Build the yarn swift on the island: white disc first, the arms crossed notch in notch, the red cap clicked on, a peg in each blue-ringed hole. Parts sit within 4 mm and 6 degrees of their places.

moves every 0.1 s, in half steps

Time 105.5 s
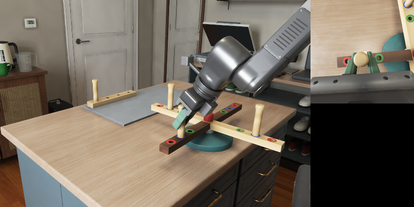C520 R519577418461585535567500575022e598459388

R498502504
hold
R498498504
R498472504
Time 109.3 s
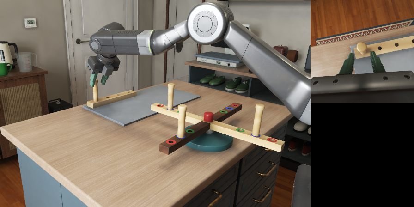C520 R446576509466585541577500564038e537512431

R492520512
R486534520500502500500
R484542523
R484540523
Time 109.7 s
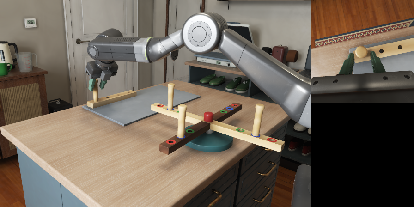C520 R443582512466585541577500564038e534518433

R485538522
R485534517
R490522511
hold
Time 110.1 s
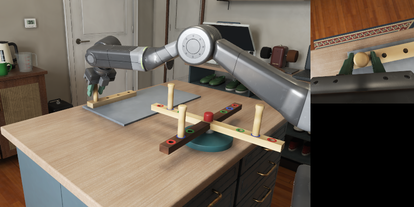C520 R441587514466585541577500564038e532526436

R497502505
R497502505498500499462
hold
hold
